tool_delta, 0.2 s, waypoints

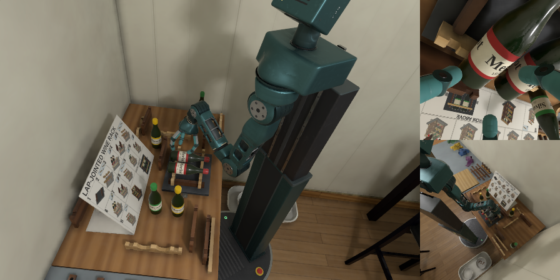R -49 891 828, -28 91 -30, 12 -27 -95, 70, tips 0 -43 152, 38 22 152, -38 22 153. Base. Camera 1026, 7 71 70, 100 -10 0

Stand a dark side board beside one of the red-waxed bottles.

R458480501514507479482t500508500i493496500m508496499 B500500500
